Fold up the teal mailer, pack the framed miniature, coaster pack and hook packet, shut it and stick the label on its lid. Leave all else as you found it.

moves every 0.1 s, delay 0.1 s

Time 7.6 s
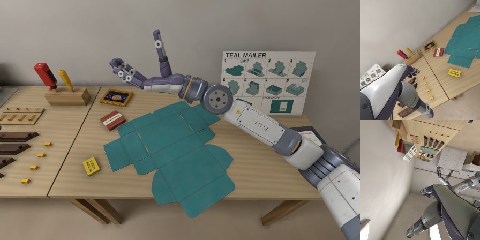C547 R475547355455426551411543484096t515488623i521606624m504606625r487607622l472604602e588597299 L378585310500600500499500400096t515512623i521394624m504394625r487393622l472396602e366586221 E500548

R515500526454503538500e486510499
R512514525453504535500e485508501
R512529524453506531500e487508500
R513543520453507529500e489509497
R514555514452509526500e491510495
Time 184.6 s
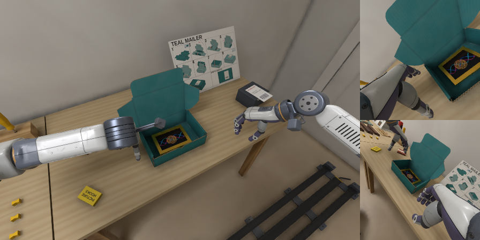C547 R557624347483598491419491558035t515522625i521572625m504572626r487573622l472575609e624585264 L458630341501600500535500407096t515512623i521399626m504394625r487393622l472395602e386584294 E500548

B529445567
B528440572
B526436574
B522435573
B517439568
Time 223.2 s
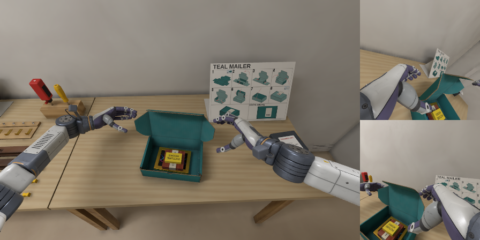C547 R533615339432569526499464593084t515497625i521596625m504596625r488596622l472597606e630582256 L446634373594526479478500402084t515503624i521404625m504404625r487403622l473404607e391603281 E500548

R523528532484492523500
R516530542484494524500
R509533547483495524500e477508550
R506535550482495524500e467519553
R503529538486496518500e470519539
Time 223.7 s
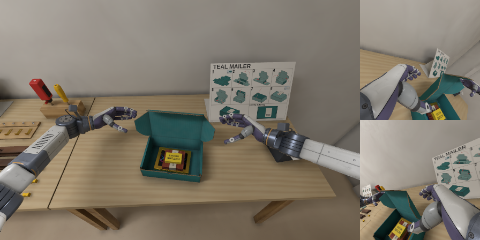C547 R542629357408538500497491600084t515497625i521596625m504596625r488596622l472597606e628577269 L446635373594526479478500402084t515503624i521404625m504404625r487403622l473404607e391603281 E500548

R502516520492498509500e482511522
R502504505498500502500e495502506
R501500499
hold
hold
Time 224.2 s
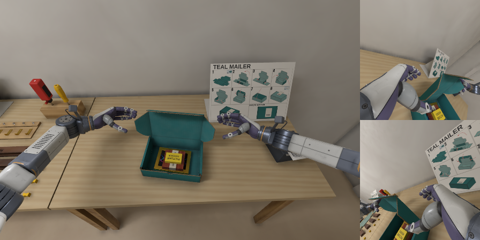C547 R542634364404526494494500600084t515497625i521596625m504596625r488596622l472597606e620582280 L446634373594526479478500402084t515503624i521404625m504404625r487403622l473404607e391603281 E500548

hold
hold
R501501500
hold
hold
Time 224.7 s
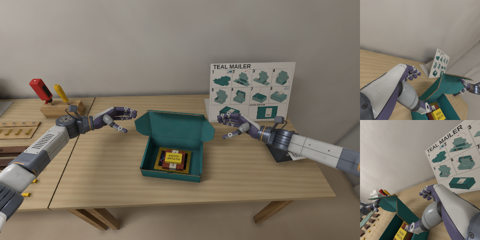C547 R542635364404526495495500600084t515497625i521596625m504596625r488596622l472597606e620582280 L446635373594526479478500402084t515503624i521404625m504404625r487403622l473404607e391603281 E500548

hold
R494499508500501500500t500505500i500493500m500495500r500496500l500496502 L508500513500501500500t500495500i500505500m500505500r500504500l500505502
R489499515500502500500 L517499524500502500500
R486499519500503500500i500494500m500495500r500496500l500496502 L522498529500503500500t500495500i500505500m500505500r500504500l500505502
R487500516500503500500t499504499i500494500m500495500r500496500l500496501 L520500523t500495500i500505500m500505500r500504500l499505501
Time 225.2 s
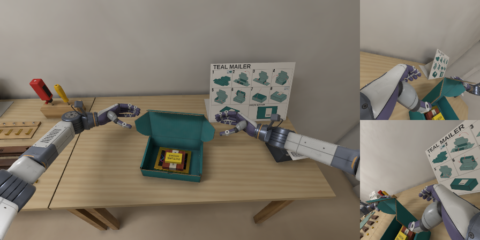C547 R540635368404526496496500600074t516501625i521590625m504592625r488593622l472594608e618583282 L451634379594526477476500403075t515498624i521408625m504408625r487407622l473409609e396602287 E500548

R486499508t499504500i500494500m500495500r500496500l501495501 L516499512500501500500t500495500i500505500m500505500r500504500
R486498499500501500500t500505500i500494500m500495500r500496500l500495501 L513499500500501500500t500495500i500505500m500505500r500504500l500504500
R485499493t500506500i500494500m500495500r500496500l500498500 L511499492t500496500i500505500m500505500r500505500l500504500e493502494
R486500491i500494500m500495500r500496500l499501499 L511500486t500496500i500505500m500505500r500505500l500504500
R487501490t500505500i500495500m500495500r500495500l499503498 L511501483t500496500i500505500m500505500r500505500l500504500
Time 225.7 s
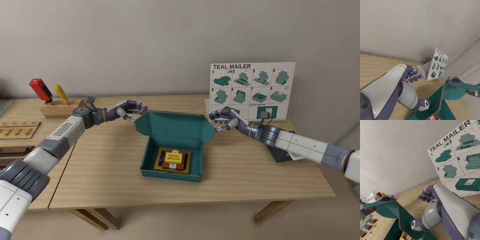C547 R533634370403526499499500600059t515509624i521581625m504584625r488587622l474582611e615585284 L458634381593526475474500403060t515492624i521416625m504416625r487413622l473417610e402601293 E500548

R487500489t500505500i500495500m500495500r500495500l499504498 L512501480t500496500i500505500m500505500r500505500l500503500
R487499489t500505500i500495500m500495500r500495500l499504498 L512500483t500496500i500505500m500505500r500505500l500503500
R488499491t500504500i500496500m500495500r500495500l499508498 L511499486t500496500i500505500m500505500r500505500l500503500
R488500493t501504500i500496500m500495500r500495500 L511500491t500496500i500505500m500505500r500505500l500503500
R488501495t501504500i500496500m500495500r500495500 L510500492t501496500i500505500m500505500r500505500l500503500
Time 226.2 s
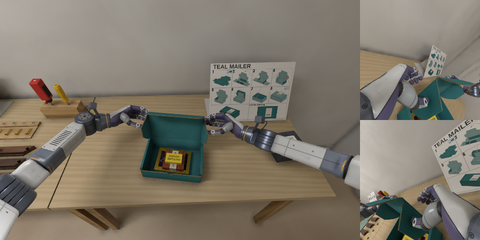C547 R527634365403526499499500600044t514515624i521573625m504576625r488579622l473586610e615588282 L463634373593526475474500403046t514485624i521424625m504424625r488421622l473422610e396604285 E500548

R489500496t501504500i500496500m500495500r500495500 L510501493t501496500i500505500m500505500r500505500l500503500
R489500496t501504500i500496500m500495500r500495500 L510500493t501496500i500505500m500505500r500505500l500504500
R488500496i500496500m500495500r500494500 L511500494t501496500i500505500m500505500r500506500
R487500497500501500500t501503500i500496500m500495500r500494500 L512500494500499500500t501496500i500505500m500505500r500506500l500504500
R487500499500502500500t501503500i500496500m500495500r500494500 L513500496500498500500t501496500i500505500m500505500r500506500l500504500
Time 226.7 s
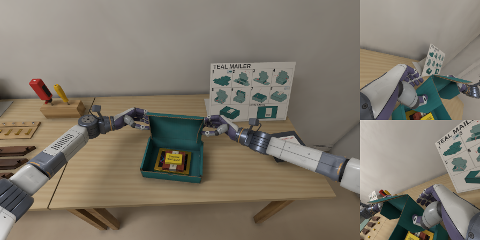C547 R521634363403526499499500600031t514521624i521567625m504568625r488570622l473590609e614590281 L468634370593526475474500403031t514479624i521432625m504432625r488430622l473427610e395606282 E500548

R488500501500504500500t501499500i500496500m500495500r500494500 L512500498500496500500t501502500i500505500m500505500r500506500l500504500
R489500502500504500500i500501500m500495500r500494500 L511500500500496500500i500503500m500505500r500506500l500505500
R490500502500505500500t501497501m500495500r500494500 L510501500500496500500i500499500m500505500r500506500l500505500
R492500503500504500500t501500500i500499500m500501500r500495500 L509501501500496500500t501495500i500502500m500500499r500506500l500508500
R494500503500504501500t501508499i500495499m500500499 L508500502500496500500t501490499i500505499m500500499
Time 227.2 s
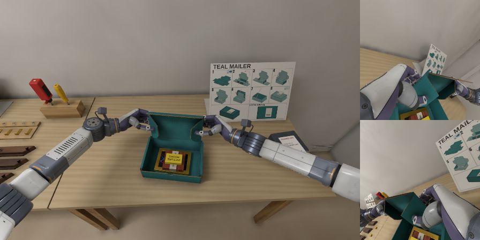C547 R516634364404526505505500600029t514519624i521566625m504561625r488561622l473590609e612595279 L473634369594526480480500402028t514480624i521436626m504439626r488439622l473435610e395607280 E500548

R495500504500503500500t501509499m500501500 L506500502500496500500t501490499r500502499l500505500
R496500503500503500500m500498499r500498499 L506500502500497500500t501492499i500505499m500503500r500503499
R497499503500503500500i500497500r500497499 L505500502500497500500t501493499i500505499m500504500r500503499l500502500
R497500503500503500500t501505499i500496499m500497499r500498499 L504500502t501493498i499506498m500504499l500502500
R497500503500503500500t501507499i500495499m500497500 L503500502500498500500t501492498i499507498m500504499r501502499l500503500
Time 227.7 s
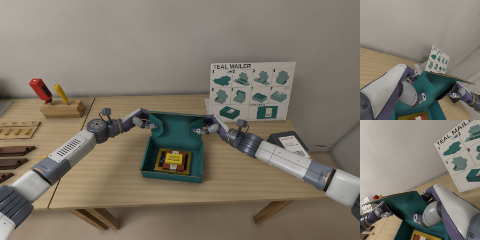C547 R514634366404526510510500600020t514526624i521561625m504561624r488558621l472590609e610600277 L475634370595527486485500401015t515471623i521441625m504441625r487443621l473441610e395608279 E500548

Rt501508499 L503500502500498500500t501492498i500507498r501503499
R499500501t502508499i500496500m500498500 Lt501492498i500507498m500503499r500501500
R499500501500501500500t501508498i500494499m500497499 Lt501491498i500506498m500503499l500502500
Rt501509498i500493498m500496499 Lt501491498i499507498
R500500500t501510498i500493498m500496500 Lt501490498i499507498m500503500r500501500l500502500
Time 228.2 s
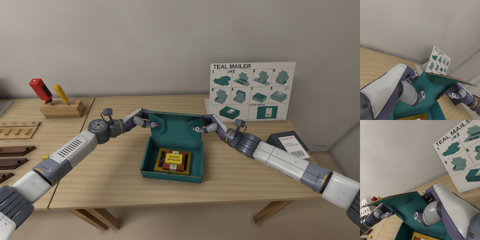C547 R513634366404526512513501599009t515532623i521556624m504556624r488557621l472590609e608602276 L476634371596526488487500401005t515465622i521445624m504445623r488445621l473445610e395608279 E500548

Rt501504499i500496499m500498500 Lt502489497i500508498m500503500
Rt501501500 Lt502488497i500509498m501504499l500502500
Rt501504499i499496499m500498500 Lt501491498i500508498l500503500
Rt501507498i499495499 Lm500504499
Rt501503499i500498499m500499500 Lt501488496i499508497
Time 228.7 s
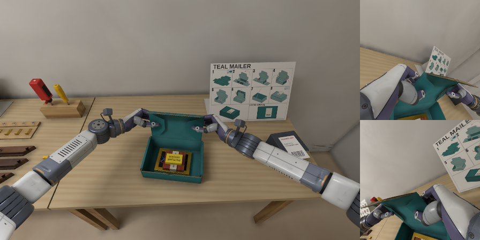C547 R514634367404526512513500599005t515533623i521553624m504554624r488557621l472590609e608602276 L476634371596526488487500401004t515466623i521447625m505447624r488446621l473448610e395608279 E500548

Rt500501500i500499500 Lt501494498i500504499m500502499
R500500498500498500500t501500500i501500500m500501500 L500500498t500499500i500499500m501500500l500499500
R502500497500497500500t500498500i500502500m500503500r500502500l500502499 L498500497500501500500t500502500i500498500m500497500r500498500l500498500
R503500497500497500500t500496500i500504500m500505500r500505500l500504499 L497500497500502500500t500504500i500496500m500495500r500495500l500495500e497497501
R504500497500497500500t500489500i500515500m500512500r500513501l500509496 L495500498500503500500t500510500i500485501m500485501r500486500l500484500
R505500497500496500500t500480500i500523500m500516500r500517501 L494500498500503500500t501521500i500478500m501479500r500481501l501471499
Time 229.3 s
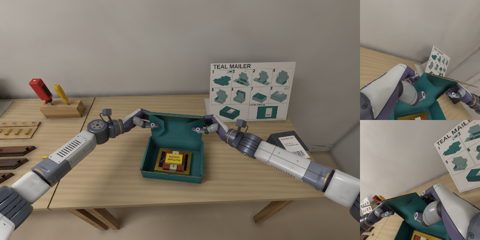C547 R514634365404526509510500600013t515529623i521557625m504557624r488559621l473591609e609600277 L475634370596526486486500401011t515469624i521443625m504443625r488444621l473446610e395608279 E500548

R506500497500496500500t501479500i499522499m500514500l500507497 L493500498500504500500t501522499i499480498m500485499l500481500
R507500497500496500500t501483500i500510500m500512501r500509500l500501500 L492500499500504500500t501518499i500488499m500490500r500489500l501489499
R509500498500496500500t501490500i500501501l500497501 L491500500500504500500t500510499i500497500l500497499
R510500499500495500500t500496500l500494503 L490500501500504500500t500504500i500501501
R512500499500496500500t500504500l500495502 L488500502500504500500t500495501l499499500
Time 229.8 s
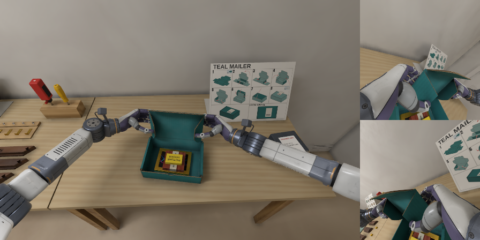C547 R517634364403526503503500600060t515504624i521580625m504577625r488578622l472598606e612594280 L472634369594526480480500402059t516495623i521419625m504422625r488422621l473420609e394607280 E500548

R514500500500497500500t500508501i500499500l500493503 L487500503500503500500t500492501
R515500501500498500500l500494502 L486500504500502500500t500492501i500501500
R515500502t500505501l500490501 L486500506
R518500503t500503500l500493500 L484500508t500496500
R521500504t499505500 L481500509t500497500
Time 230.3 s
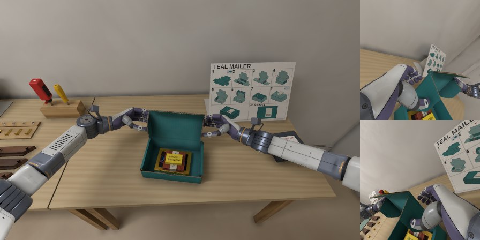C547 R524634364403526498498500600053t516510625i521578625m504578625r488579622l472587609e615588281 L465634371593526476475500403051t515488624i521422625m504422626r488421621l472419609e395605282 E500548

R519500504l500498500 L482500507
R510500502l500498500
Rt500501500
L500500500
hold
hold
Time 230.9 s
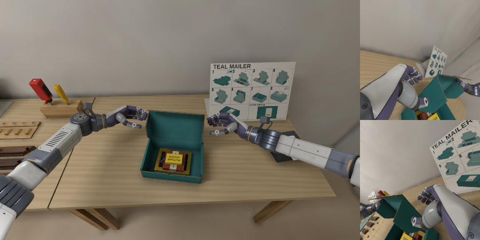C547 R531634365403526498498500600048t515515625i521578625m504578625r488579622l472581609e617586281 L459634374593526476475500403049t516485624i521422625m504422626r488421621l472419609e395604284 E500548

hold
R499500499
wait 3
R500485500500500492500 L498500502503506505500
R501470500500501485500 L496500504506513510500
R501459500501502480500 L495499506508516514500
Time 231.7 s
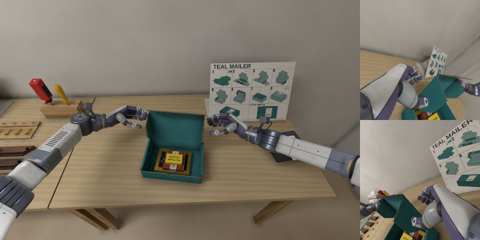C547 R531631365405532498498500600048t515515625i521578625m504578625r488579622l472581609e620578282 L458634374591531472470501405049t516485624i521422625m504422626r488421621l472419609e397602288 E500548

R500465499500502481500 L495501505508515514500
R498466500500501482500 L496500504508515513500
R497469500500501482500 L496501504507515512500
R495469501500501482500 L497501504507515512500
R488469502500502479500e474424522 L498502505510517514500
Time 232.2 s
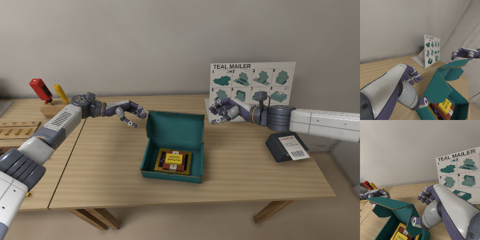C547 R531616365419558501501501600048t515515625i521578625m504578625r488579622l472581609e622554287 L456635375574552457447504415049t516485624i521422625m504422626r488421621l472419609e402595298 E500548

R478468504499503475500e456417527 L500503505514521517500
R466472506499503471500e436420531 L504506506518524517500
R454479509498503470500e420434532 L507509506520525516500
R443486511498503470500e412454532 L512512507522526515500
R438492511498504471500e413478530 L514514507523527514500
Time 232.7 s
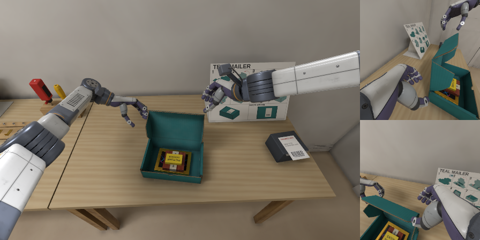C547 R520603367450586503507501600048t515515625i521578625m504578625r488579622l472581609e598517300 L455639378540579453420505441049t516485624i521422625m504422626r488421621l472419609e414585310 E500548

R440498510498503474500e424502528 L518516505523526512500
R445505510497502477500e436523526 L520517504523525511500
R452511511496501482500e445535524 L523520502522523508500
R458518512496501486500e452542520 L525524501519519506500
R470516510497500491500e465534513 L528527498516515504500
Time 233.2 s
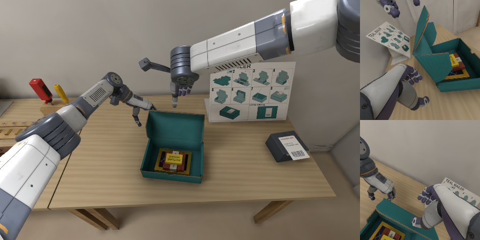C547 R491605373493600498512502599048t515515625i521578625m504578625r488579622l472581609e557523316 L464649381504598483401502487049t516485624i521422625m504422626r488421621l472419609e423584313 E500548

R485509505499500495500e481519506 L531529497514513502500
Re496504501 L524523497510509500500
R501499499 L514511498506505500500
L503502499502501500500
hold
